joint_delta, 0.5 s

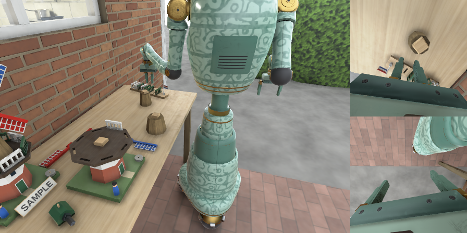R joints -37 -3 20 133 150 118 123, 133 -320 887, -1 0 -100, 0 100 0, 110. L joints 2 2 41 108 56 -140 5, 269 451 903, 0 -1 -100, 15 99 -1, 27. Torso joints 476. Base. Camera -1036 196 1402, 86 5 -51, 6 -100 -1

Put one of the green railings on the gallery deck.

L592581306284418689385500
